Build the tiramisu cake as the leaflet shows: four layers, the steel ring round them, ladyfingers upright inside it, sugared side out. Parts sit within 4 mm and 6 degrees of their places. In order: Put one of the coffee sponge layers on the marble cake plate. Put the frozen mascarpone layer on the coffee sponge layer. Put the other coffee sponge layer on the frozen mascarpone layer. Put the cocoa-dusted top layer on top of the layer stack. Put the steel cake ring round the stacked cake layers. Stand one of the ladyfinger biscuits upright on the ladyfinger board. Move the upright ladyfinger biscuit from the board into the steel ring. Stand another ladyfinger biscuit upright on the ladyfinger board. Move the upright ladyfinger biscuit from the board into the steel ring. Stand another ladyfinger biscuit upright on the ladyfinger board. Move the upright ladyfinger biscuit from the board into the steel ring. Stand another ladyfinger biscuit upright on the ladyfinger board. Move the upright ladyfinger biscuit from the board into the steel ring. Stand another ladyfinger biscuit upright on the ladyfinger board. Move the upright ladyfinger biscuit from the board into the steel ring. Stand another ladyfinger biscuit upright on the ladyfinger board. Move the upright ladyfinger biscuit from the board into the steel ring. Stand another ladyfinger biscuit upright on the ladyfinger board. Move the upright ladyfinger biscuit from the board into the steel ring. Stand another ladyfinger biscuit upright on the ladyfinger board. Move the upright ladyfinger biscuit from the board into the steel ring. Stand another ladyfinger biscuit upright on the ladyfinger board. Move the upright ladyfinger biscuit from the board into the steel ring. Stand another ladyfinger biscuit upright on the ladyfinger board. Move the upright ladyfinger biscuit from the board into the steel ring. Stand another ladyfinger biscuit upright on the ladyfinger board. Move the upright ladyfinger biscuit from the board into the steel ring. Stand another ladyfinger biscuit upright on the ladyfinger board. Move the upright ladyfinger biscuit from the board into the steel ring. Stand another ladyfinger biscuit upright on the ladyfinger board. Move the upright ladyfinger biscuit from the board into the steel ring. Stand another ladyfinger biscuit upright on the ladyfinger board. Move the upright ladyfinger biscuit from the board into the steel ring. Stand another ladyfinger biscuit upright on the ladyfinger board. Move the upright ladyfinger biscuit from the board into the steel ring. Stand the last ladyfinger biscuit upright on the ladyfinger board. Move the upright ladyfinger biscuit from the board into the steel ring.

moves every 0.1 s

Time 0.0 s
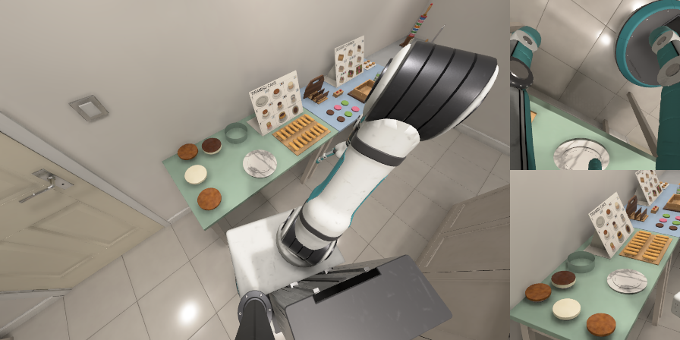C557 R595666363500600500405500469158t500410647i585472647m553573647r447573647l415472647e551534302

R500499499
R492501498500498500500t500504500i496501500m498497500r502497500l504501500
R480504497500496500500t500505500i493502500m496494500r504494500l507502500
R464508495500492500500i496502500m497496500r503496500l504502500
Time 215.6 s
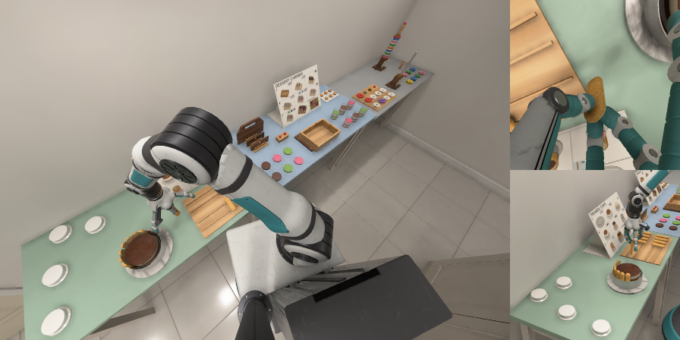C557 R402685317499600500425500567009t500486646i598468640m507509646r493510646l402468640e475553296

R474481448499525500500i493502504l506502504
R473482448499526500500
R474484448499527500500i495502503l505501503
R474487448499527500500i496501502l505501503
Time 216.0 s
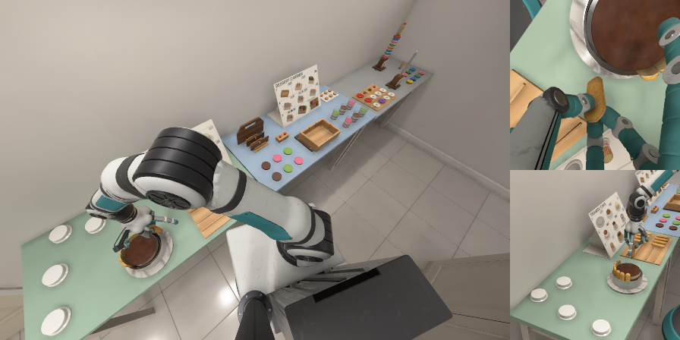C557 R390678295500600500457500590009t500486646i592470644m507509646r493510646l408470644e472554286

R473489447498527500500
R473490447499527500500
R473494448499527500500
R474499449499527500500
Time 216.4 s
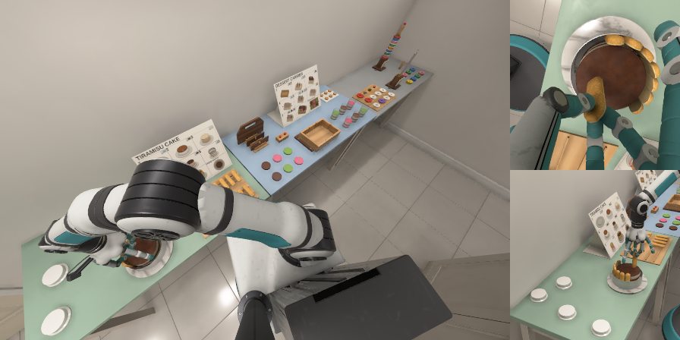C557 R378676272500600498497502600009t500486646i590471645m507509646r493510646l411471645e467559276

R480507460499523500500
R487515474499515500500
R494513488499507501500
R499505496
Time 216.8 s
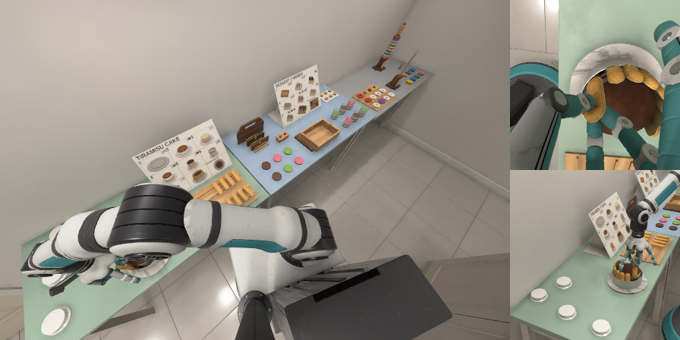C557 R373680262500600498516502599009t500486646i590471645m507509646r493510646l411471646e461566271

hold
R502499500500500500500m497493496r503493496l500500499
hold
hold
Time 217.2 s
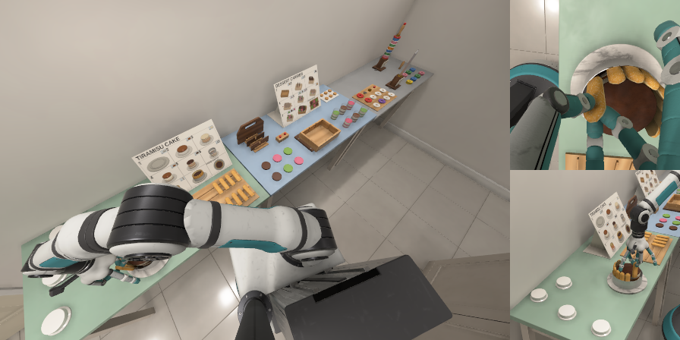C557 R373681262500600498516502599009t500486646i590471645m507509646r493510646l411471645e461566271

R500500502
R499502504501501501500
R499506504
R501510504500501500500
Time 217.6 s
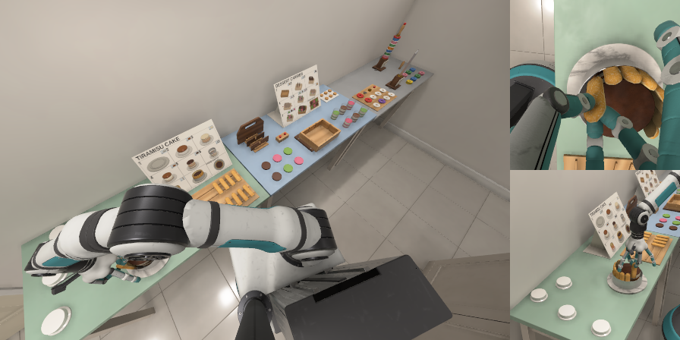C557 R372683263499600499517501599009t500486646i590471645m507509646r493509646l411471645e461567271

R501512503
R501514502
R500515501
R501516500498500500500
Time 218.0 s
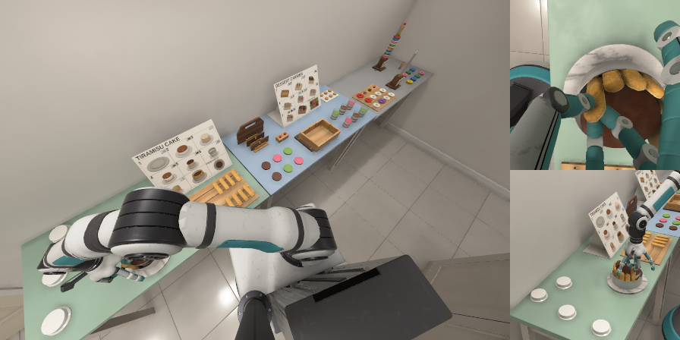C557 R372689264500600498517502598009t500486646i590471645m507509646r493509646l411471645e458570271

R501515500497500501500
R500516501
R501514500501500500500
R500510499r502493497
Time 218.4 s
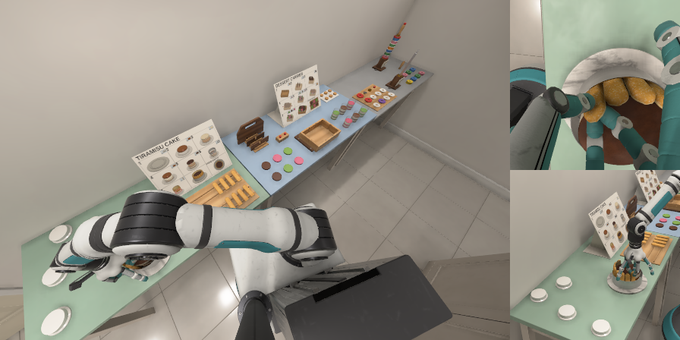C557 R372696264499600497517503598009t500486646i590471645m507509646r493509646l411471645e456574272

R500506499501500500500
R501504500501500500500t500508496m498493497r502494497
R502502500t500504498m499497498r501497498
Rt500499500m500501500r500500499
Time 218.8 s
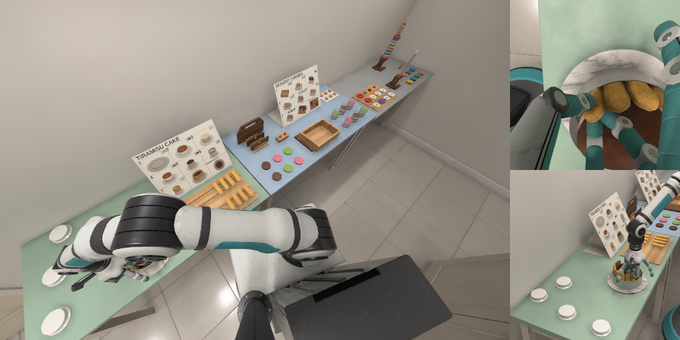C557 R371698264499600498517502598010t500486646i590471645m507509647r493510646l411471645e455576271

Rr500501500
Rm501501500r499501500
Rt500499500r499501500
Rt500498500i501500499m502502500r498502500l498500499
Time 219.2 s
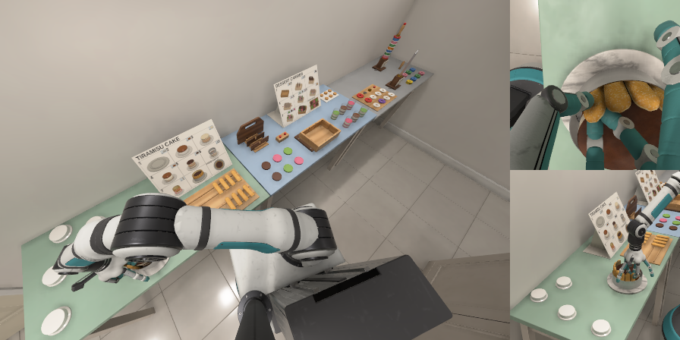C557 R371698264500600498517502598013t500484646i590471645m508511647r492511646l411471645e455576271

Rt500494500i505498497m505506500r496506500l494498497
Ri512496493r496505500l486496492
Rt500497500i517495490m503504500l486496492
Ri515496490l488496492
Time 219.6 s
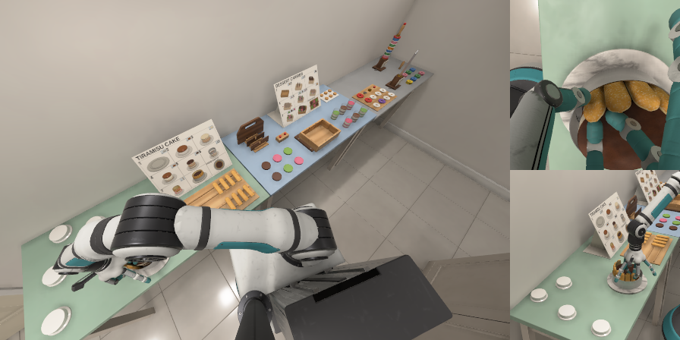C557 R372698264500600498517502598025t500479646i604466637m512516646r488516646l397467637e455576271

Rt500501500i511497492l491497493
Ri506498495l492497494
Ri504498497l494498495
hold
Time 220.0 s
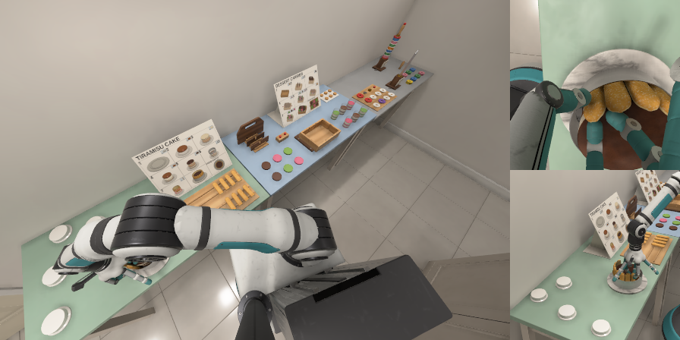C557 R372698264500600498517502598025t500480646i612464630m512516646r488516646l389464630e455576271

Rt500499500m500501500r500501500
R501491500t500495500i501500499m502504500r498504500
R501480501t500492500m504507500r496506500
R504476504500499500500t500490500m506509500r494508500
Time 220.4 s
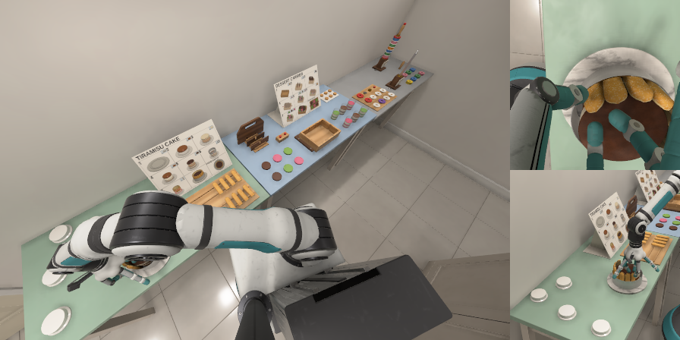C557 R372693264499600498517502598035t500474646i612463629m515521646r485520646l388463629e457574271

R508480510500497499500t500489500m507509500r493509500
R517488522500493496500m506507500r494507500
R527497535500488494500
R533504544499486493500
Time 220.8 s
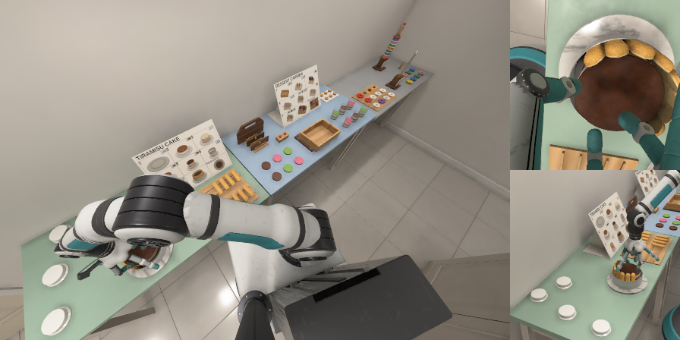C557 R380689275506600498504502600055t500464646i613464629m521529646r479528646l388463629e460568276

R535506547498486493500
R536507548497486493500
R535507548496487493500
R535507548495488493500
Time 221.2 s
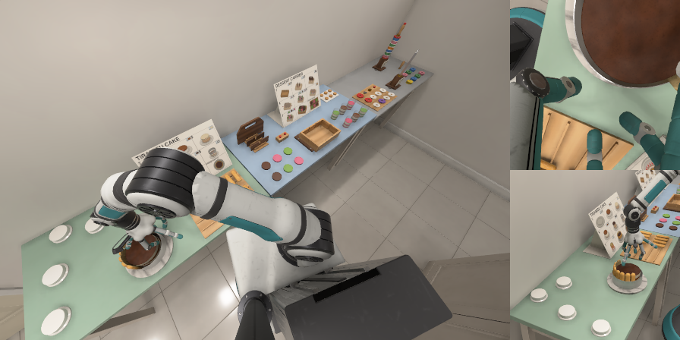C557 R396693296516598494484508598056t500464646i613464629m521529646r479529646l388463629e462565286

R535508548494488493500
R535508549493488494500
R534509549492489495500
R534508549492490495500
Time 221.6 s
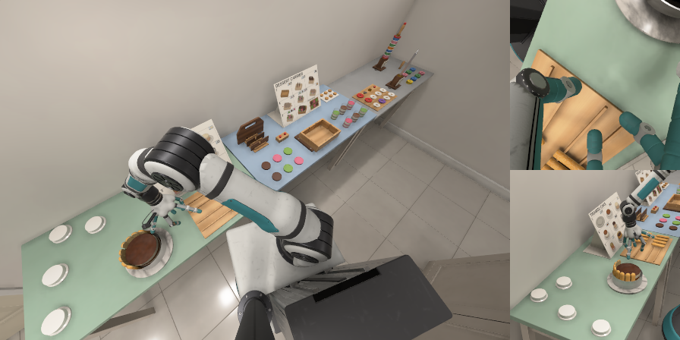C557 R411697317526596486469522593056t500464646i613464629m521529646r479529646l388463629e465566299

R534508549491491496500
R534508549490491497500
R534509549490492498500
R534509548489492499500
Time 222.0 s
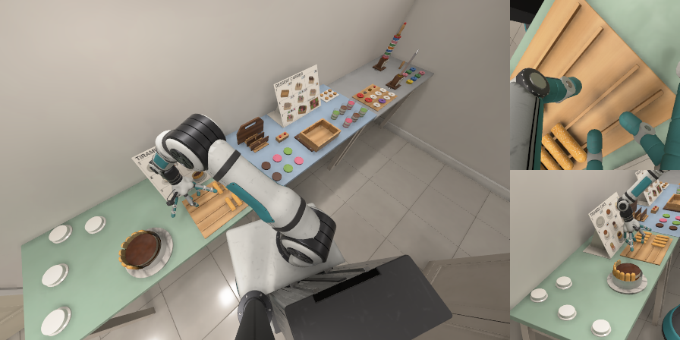C557 R425701338532592475458537583056t500464646i613464629m521529646r479529646l388463629e468571314

R534508548488492500500
R533509548488493500500
R532509547488494501500
R527507539490495502500
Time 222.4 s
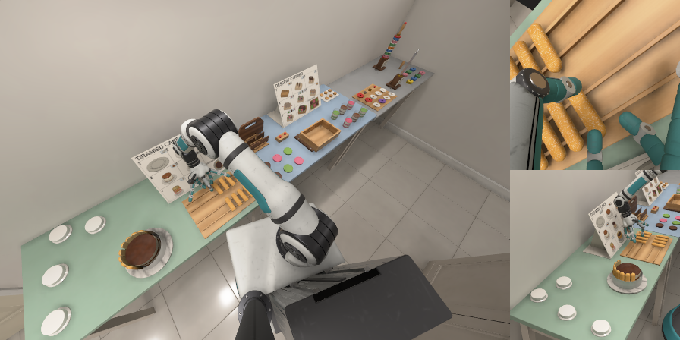C557 R439705358533586462450551570056t500464646i613464629m521529646r479529646l388463629e473580330

R521505528493496502500
R512503515497497501500
R505500505499499501500
hold
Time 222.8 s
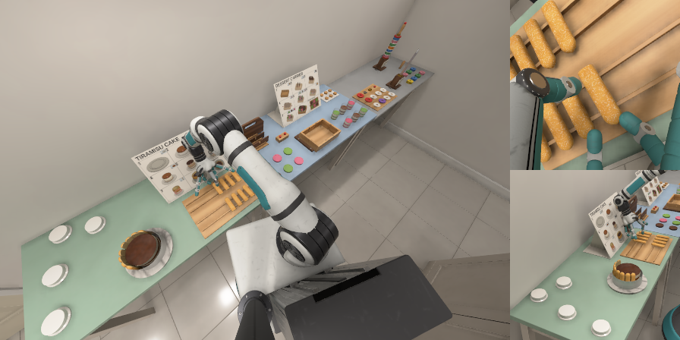C557 R443706364533585458447553566056t500464646i613464629m521529646r479529646l388463629e476585336

R501499499
hold
R502504497
R502509493501500499500
R503511493
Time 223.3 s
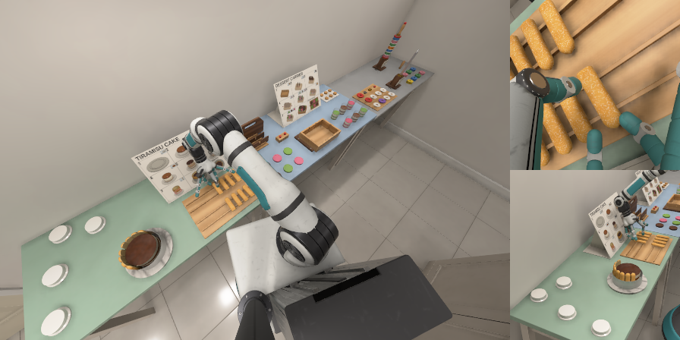C557 R443708363533585459447553566056t500464646i613464629m521529646r479529646l388463629e475585335

R503510495
R503508497
R502505498
R501502499t500503500m498497500r502498500
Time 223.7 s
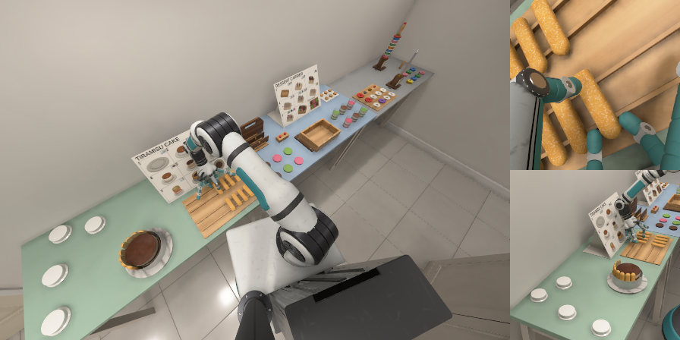C557 R444712362534585459447553566055t500464646i613464629m521529646r479528646l388463629e475587336

R501501500t500503499i499500501m498499500r502499500l501500501
R501501500t500505498i494502505m497497499r503497499l505502505
R501502500t500504499l506502505
R501501500t500503499i494502505r502498499l506502505
